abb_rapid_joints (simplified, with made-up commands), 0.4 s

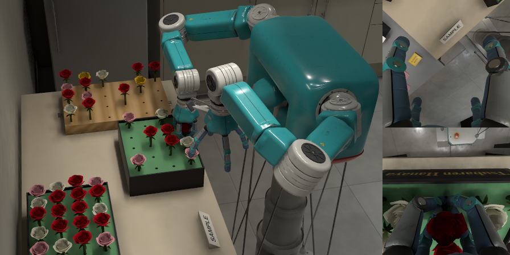R joints 64 46 -74 123 72 -87 47, 335 -146 63, 1 1 -100, 74 67 1, 8, tips 0 -10 122, 9 0 123, 0 11 123, -12 0 123. L joints 86 68 -55 123 -69 101 -13, 349 227 305, 0 0 -100, 0 -100 0, 126, tips 0 73 123, 73 0 123, 0 -73 123, -73 0 123. Torso joints 511. Base. Camera 752 1315 1259, -23 -76 -61, -96 26 3
T_ROB_R: MoveAbsJ [64.0,45.8,-73.8,123.3,71.5,-87.1,47.3], v10, fine, tool0;
T_ROB_R: g_MoveTo 7.9;
T_ROB_R: Set_thumb [0.0,-10.0,122.5];
T_ROB_R: Set_index [9.3,0.0,122.6];
T_ROB_R: Set_middle [0.0,11.3,122.7];
T_ROB_R: Set_ring [-11.5,0.0,122.7];
T_ROB_L: MoveAbsJ [86.2,68.4,-54.8,123.0,-69.2,101.2,-13.3], v10, fine, tool0;
T_ROB_L: g_MoveTo 126.1;
T_ROB_L: Set_thumb [0.0,72.7,123.1];
T_ROB_L: Set_index [72.8,0.0,123.1];
T_ROB_L: Set_middle [0.0,-72.8,123.1];
T_ROB_L: Set_ring [-72.8,0.0,123.1];
Set_torso [511.2];
Set_base [0.0,0.0,0.0];

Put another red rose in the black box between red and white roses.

T_ROB_R: MoveAbsJ [65.0,46.3,-72.8,124.2,73.2,-88.0,47.6], v40, fine, tool0;
T_ROB_R: g_MoveTo 53.4;
T_ROB_R: Set_thumb [0.0,-33.7,123.1];
T_ROB_R: Set_index [33.6,0.0,123.3];
T_ROB_R: Set_middle [0.0,33.2,123.2];
T_ROB_R: Set_ring [-33.7,0.0,123.4];
